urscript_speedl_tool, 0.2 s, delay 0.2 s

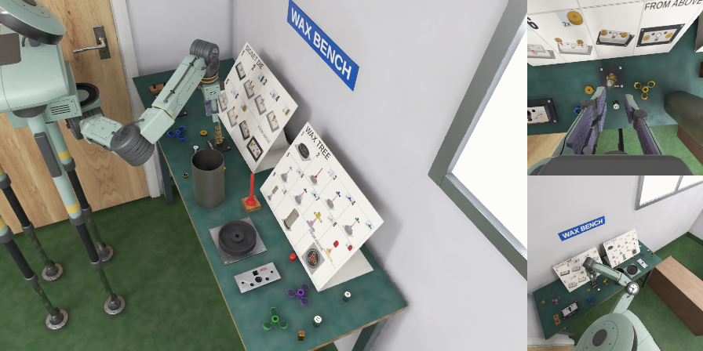R -121 993 1215, 8 100 3, 32 0 -95, 30. Base. Camera 1163, 4 73 68, 100 -5 0

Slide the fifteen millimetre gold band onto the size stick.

speedl(in_tool([-0.176, 0.126, 0.085, 0.01, -0.11, -0.15]), a=5)
rq_move(192)
set_base([0.000, 0.000, 0.00])
